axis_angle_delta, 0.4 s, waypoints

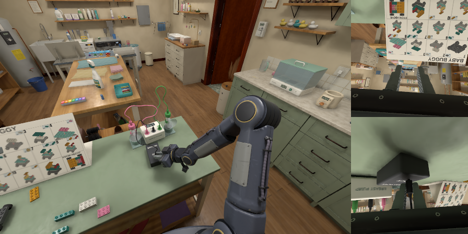R 499 -72 64, 59 58 -56, -70 71 0, 12. L 459 419 351, 83 -1 -56, 1 100 0, 30. Base. Camera 53 -26 691, 73 -24 -64, -32 -95 0

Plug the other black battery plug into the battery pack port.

right position: 0.1 0.2 -0.1; rotation: -0.61 0.79 0.00 6.6; gripper: 0.0
left position: 0.0 0.0 0.0
base: 0.0 0.0 0.0
